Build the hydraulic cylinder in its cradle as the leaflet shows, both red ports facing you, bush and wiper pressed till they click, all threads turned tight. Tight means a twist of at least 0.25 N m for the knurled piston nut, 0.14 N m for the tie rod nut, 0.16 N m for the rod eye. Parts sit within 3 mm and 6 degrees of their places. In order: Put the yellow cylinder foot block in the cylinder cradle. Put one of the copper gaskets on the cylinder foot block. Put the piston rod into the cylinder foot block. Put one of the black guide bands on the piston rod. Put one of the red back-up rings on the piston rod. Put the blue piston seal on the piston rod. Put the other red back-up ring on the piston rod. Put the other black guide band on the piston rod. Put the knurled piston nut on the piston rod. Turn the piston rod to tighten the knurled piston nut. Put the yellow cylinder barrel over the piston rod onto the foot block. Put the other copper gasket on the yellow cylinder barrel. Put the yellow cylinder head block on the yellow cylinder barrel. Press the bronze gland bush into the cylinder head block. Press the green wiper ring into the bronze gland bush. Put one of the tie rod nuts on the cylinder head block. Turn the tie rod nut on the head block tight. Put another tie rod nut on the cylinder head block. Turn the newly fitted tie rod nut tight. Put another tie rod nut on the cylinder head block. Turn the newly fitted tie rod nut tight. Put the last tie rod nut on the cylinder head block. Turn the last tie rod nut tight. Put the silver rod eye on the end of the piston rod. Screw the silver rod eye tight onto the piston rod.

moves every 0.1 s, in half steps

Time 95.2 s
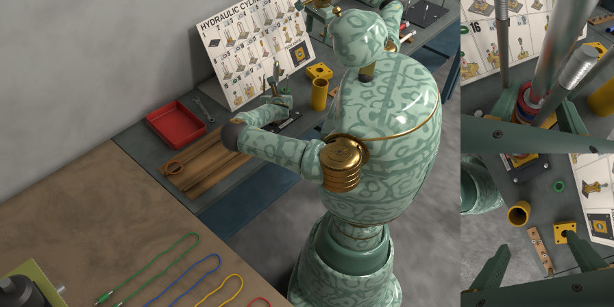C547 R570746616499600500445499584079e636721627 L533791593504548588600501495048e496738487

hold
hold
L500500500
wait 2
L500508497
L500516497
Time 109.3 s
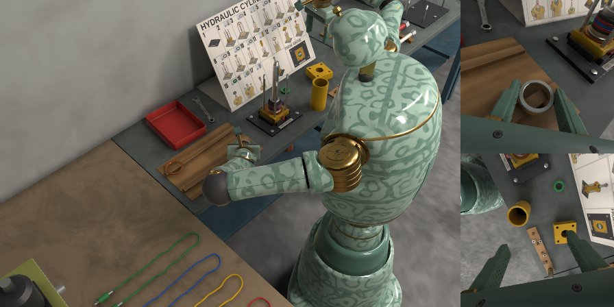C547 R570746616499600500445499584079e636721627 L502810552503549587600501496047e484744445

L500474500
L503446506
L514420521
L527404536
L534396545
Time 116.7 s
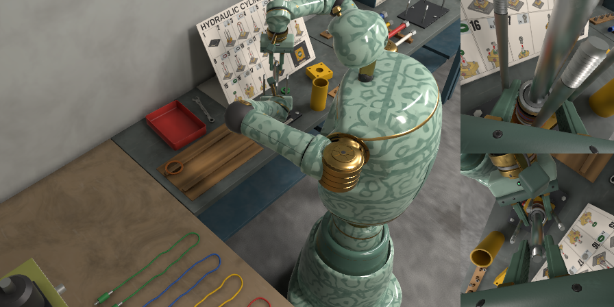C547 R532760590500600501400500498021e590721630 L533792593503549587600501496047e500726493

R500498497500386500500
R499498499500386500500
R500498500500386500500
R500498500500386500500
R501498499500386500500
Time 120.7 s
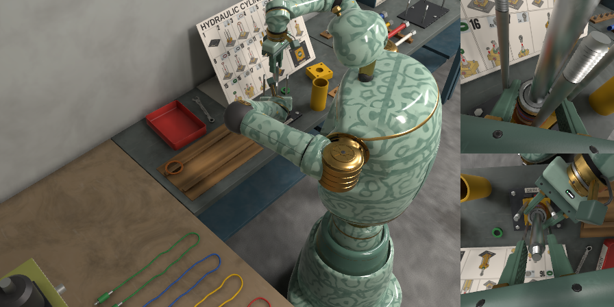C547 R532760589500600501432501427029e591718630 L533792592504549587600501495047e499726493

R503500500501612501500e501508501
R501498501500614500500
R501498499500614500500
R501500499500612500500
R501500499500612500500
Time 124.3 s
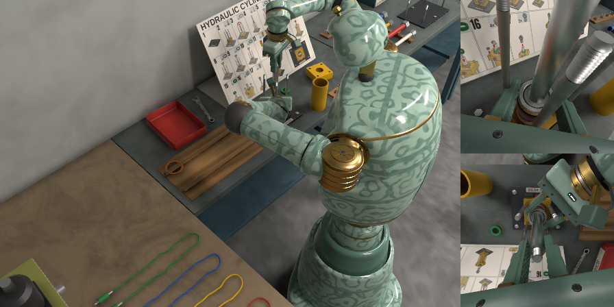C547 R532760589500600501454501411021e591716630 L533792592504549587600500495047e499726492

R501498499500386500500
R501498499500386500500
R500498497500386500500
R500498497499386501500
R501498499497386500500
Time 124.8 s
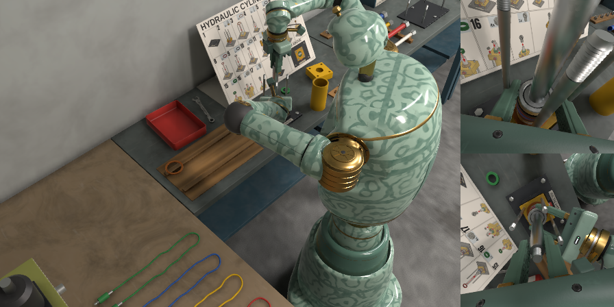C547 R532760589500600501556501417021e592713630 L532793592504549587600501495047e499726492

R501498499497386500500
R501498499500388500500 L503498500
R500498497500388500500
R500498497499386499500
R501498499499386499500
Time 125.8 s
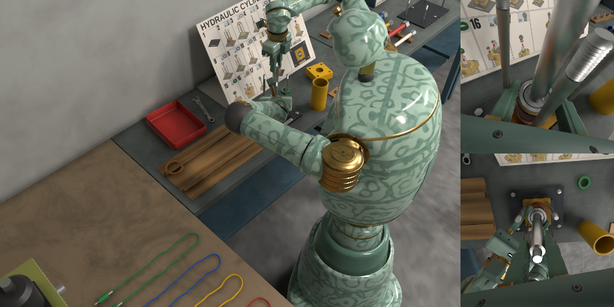C547 R532760589500600501561499580021e593707629 L533793592504549587600501495047e499726493

R501498499500498500508
hold
hold
R501500499500526500500
R501500499500572500500
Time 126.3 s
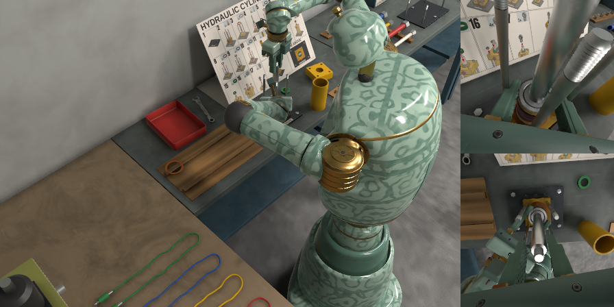C547 R532760589500600501566499575029e593707629 L533793592504549587600501495047e499726493

R501500499500602500500
R503498500500612500500
R503498500499614501500
R501500499500614500500
R501500499500612500500
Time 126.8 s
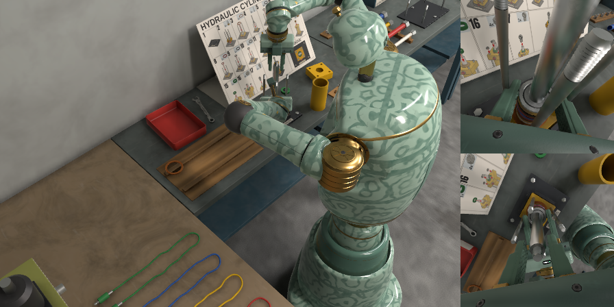C547 R532760589500600500598500483029e592710629 L533793592504549587600501495047e499726493

R501498499501612501500
R501498499501614501500
R501498499500614500500
R500500500500614500500
R500500500500614500500
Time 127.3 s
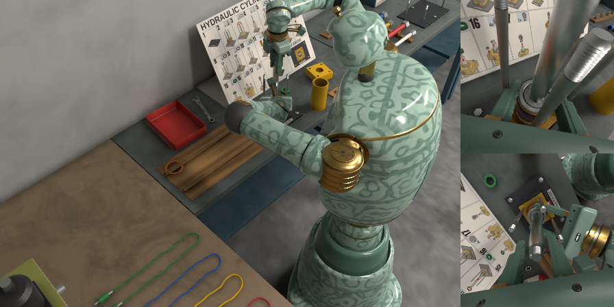C547 R532760589500600501532501405029e592714630 L533793592504549587600501495047e499726493

R501498499500612500500
R501498499501612499500
R501500499501614499500
R501500499501614501500
R501498499501612501500e501506501
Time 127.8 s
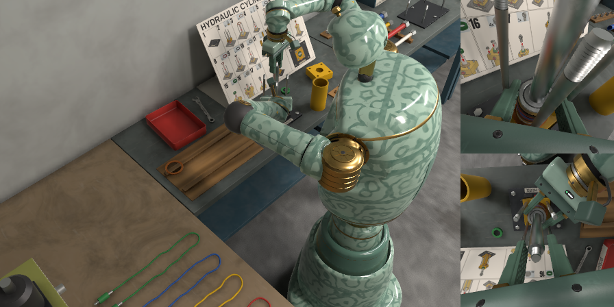C547 R532760589500600501432501427029e591718630 L533793592504549587600501495047e499726493

R501498499500614500500
R501498499500614500500
R501500499500612500500
R501500499500612500500
R501500499500614500500
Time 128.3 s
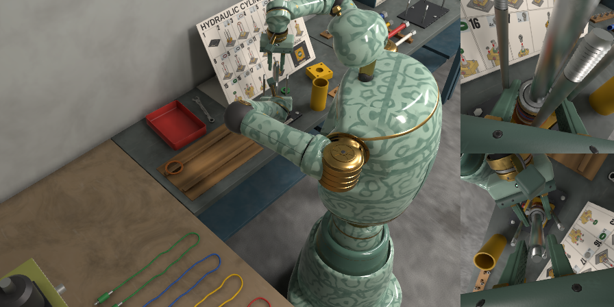C547 R532760589500600501403500524029e590722630 L533793592504549587600501495047e499726493

R501498499500614500500
R501498499501612499500
R501500499501588499500
R501500499500542500500
hold
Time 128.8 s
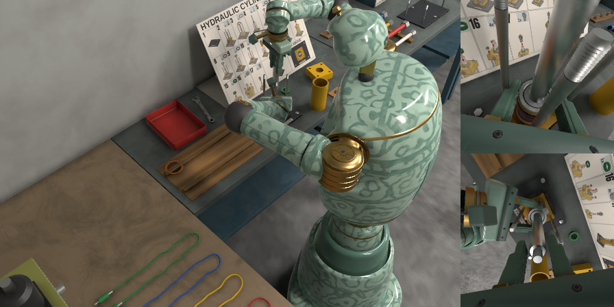C547 R532760589500600501453499588029e588726630 L533793592504549587600501495047e499726493

hold
hold
R500498500500500500471
hold
hold
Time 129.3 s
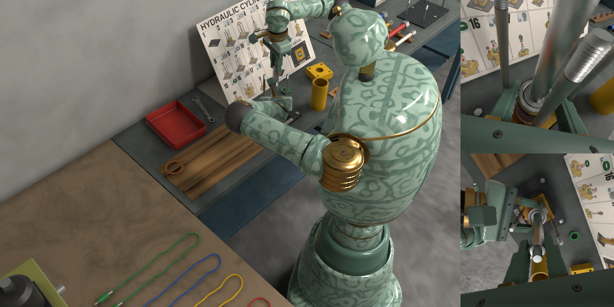C547 R532760589500600501453500588021e588725630 L533793592504549587600501495047e499726493

R501500499
R501500499500474500500
R501500499500428500500
R501500499500396500500
R501500499500388500500
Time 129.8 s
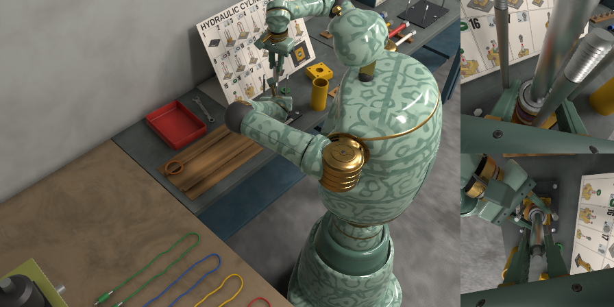C547 R532760589500600501413500549021e589723630 L533793593504549587600501495047e499726493

R501500499500386500500
R501500499500386500500
R501500499500386500500 L501498499
R501500499500386500500
R500500497500386500500
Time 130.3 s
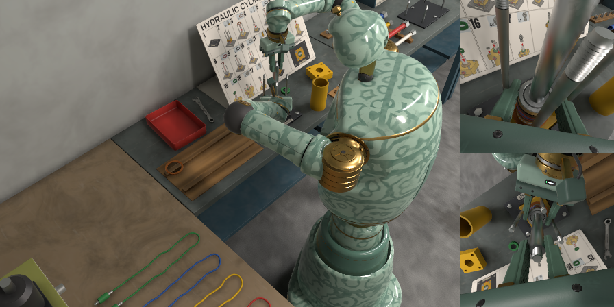C547 R532760589500600501415500447021e591718630 L533793593504549587600501495047e499726493

R500500500500386500500
R501500499499386499500
R501500499500386500500
R500500497500386500500
R500500497499386499500
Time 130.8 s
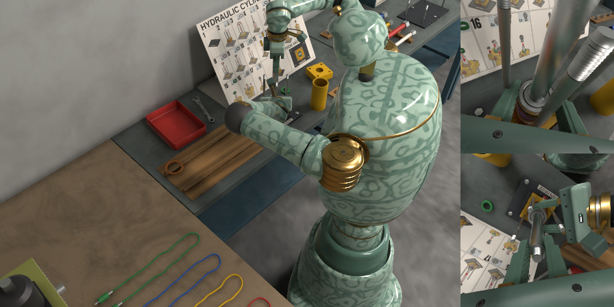C547 R532760589500600501505501400021e591715630 L532793592504549587600500496047e499726492

R501500499499386499500
R501500499499384499500
R503500497499386499500 L504498498
R501500496499386499500
R501500499499384499500
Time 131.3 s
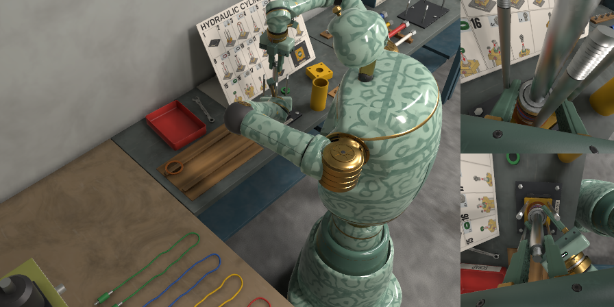C547 R532760589500600501590501457021e592711630 L532793592504549587600500496047e499726492

R501500499499384499500
R501500499499386499500
R503500497499386499500
R501500499499386499500
R501500499499384499500
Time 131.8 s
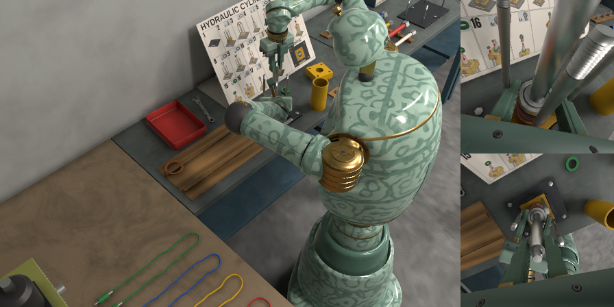C547 R532760589500600501581500559021e593708629 L533793592504549587600501496047e499726493

R501500499500410500500 L503498500
R501500499500456500500
R501500499500488500510
R501500499500498500508
hold
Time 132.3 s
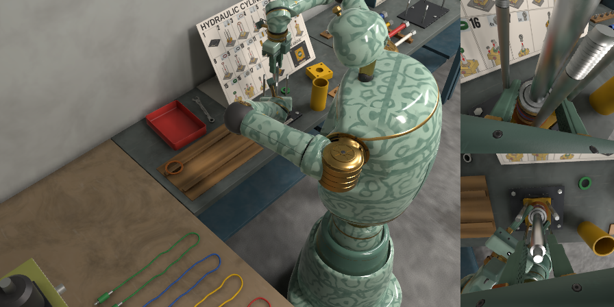C547 R532760589500600501560499580029e593708629 L533793592504549587600501495047e499726492

R501498499
R501498499500526500500
R501498499500572500500e501502501
R501498499500602500500
R500498500500612500500
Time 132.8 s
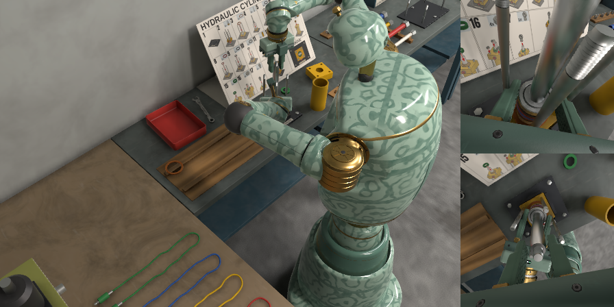C547 R532760589500600501593500536029e593708629 L533793592504549587600501495047e499726493

R501500501500614500500
R503500500500614500500
R501500499500614500500
R501498499501614501500
R501498499503614500500
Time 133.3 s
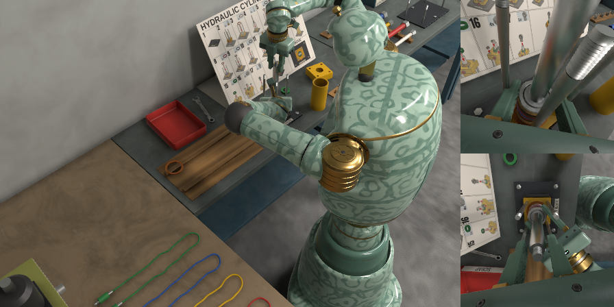C547 R532760589500600501576501435029e592712630 L533793592504549587600501495047e499726493

R501500499500612500500
R500500500500612500500
R503498500500614500500e497508500
R501498499500614500500
R501498499501614501500
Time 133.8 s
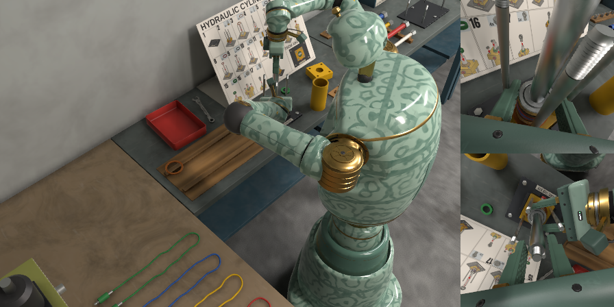C547 R532760589500600500479500402029e591715630 L533793592504549587600501495047e499726493

R501500499501614499500
R501500499500612500500
R500498500500612500500
R501498501500614500500
R501500499500614500500
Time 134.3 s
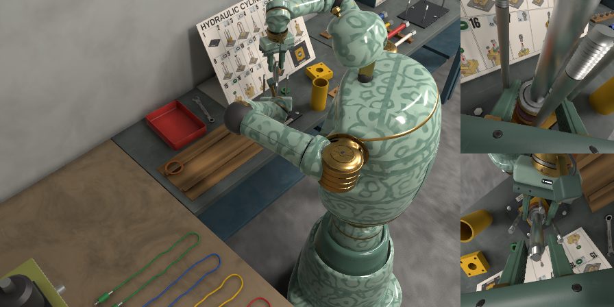C547 R532760589500600500404500472029e590719630 L533793592504549587600501495047e499726493

R501500499501614499500
R501498499501612499500
R501498499501612501500
R501500499501614501500
R503500500500614500500
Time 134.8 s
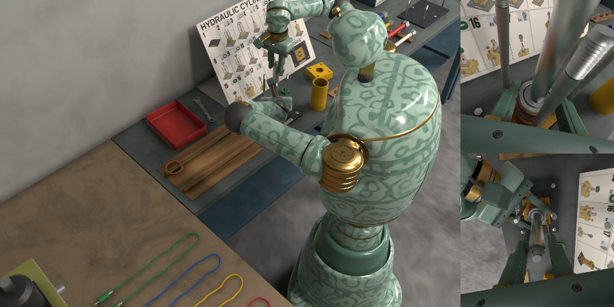C547 R532760589500600501429499571029e589724630 L533793592504549587600501495047e499726493

R501500499500588500500
R501500499500542500500
hold
hold
R501498499500498500471
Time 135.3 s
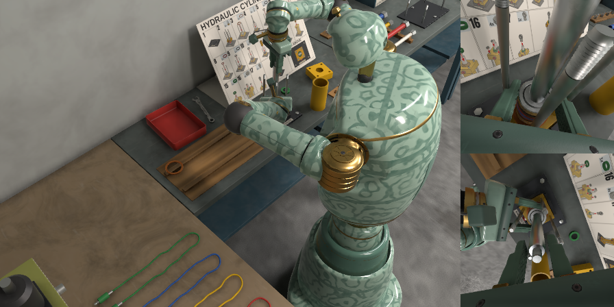C547 R532760589500600501453499588029e588726630 L533793592504549587600501495047e499726493

hold
hold
hold
R500498500500492500500
R500498500500452500500
R501498499500410500500
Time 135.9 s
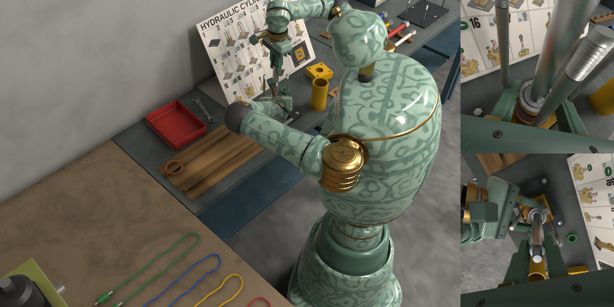C547 R532760589500600501440499580021e588725630 L533793593504549587600500495047e499727493

R501498499500390500500
R501498499500386500500
R501498499500384500500
R501498499500386500500
R500498497500386500500
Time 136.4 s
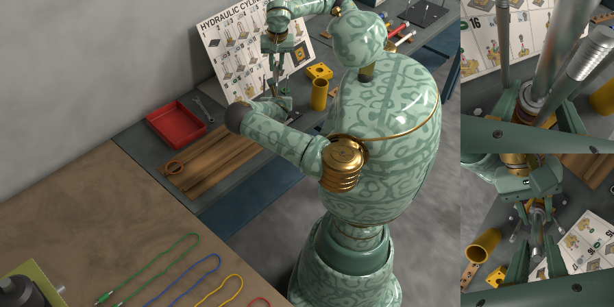C547 R532760589500600500401500488021e590721630 L533793592504549587600500495047e499727493

R501498499500386500500 L501500499
R501498499500384500500
R501498499500384500500
R500498500500386500500
R500498500500386500500e504480498
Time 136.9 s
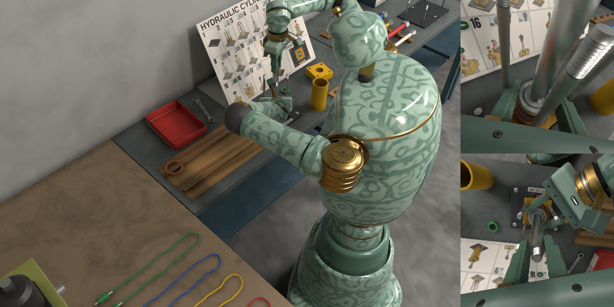C547 R532760589500600500463501407021e591716630 L533793592504549587600500496047e499727492

R500498500500386500500
R500498497500384500500
R500498497500384500500
R501498499500384500500
R501498499499386501500
